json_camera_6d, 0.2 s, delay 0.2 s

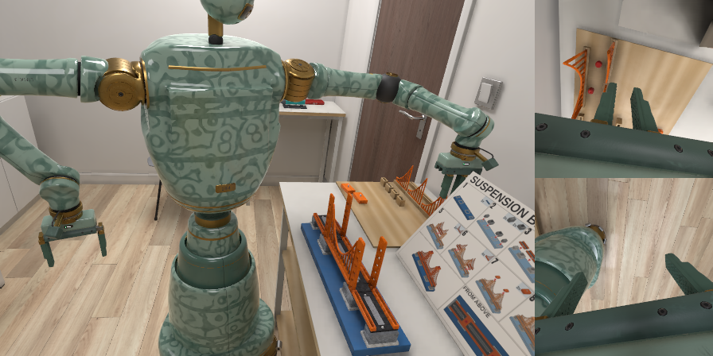R -491 202 863, -5 90 44, -91 13 -38, 110. L 530 47 970, -7 89 44, -99 -2 -11, 22. Base. Camera 1376, 5 -90 -44
{"right": {"position": [-0.491, 0.202, 0.863], "rotation": [0.401, 0.422, -0.813, -0.915, 0.133, -0.382], "gripper": 0.110}, "left": {"position": [0.530, 0.047, 0.970], "rotation": [0.088, 0.448, -0.890, -0.994, -0.020, -0.108], "gripper": 0.022}, "base": [0.000, 0.000, 0.000]}

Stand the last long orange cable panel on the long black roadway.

{"right": {"position": [-0.491, 0.202, 0.863], "rotation": [0.401, 0.422, -0.813, -0.915, 0.133, -0.382], "gripper": 0.110}, "left": {"position": [0.609, 0.059, 0.995], "rotation": [0.073, 0.449, -0.891, -0.996, -0.014, -0.089], "gripper": 0.022}, "base": [0.000, 0.000, 0.000]}
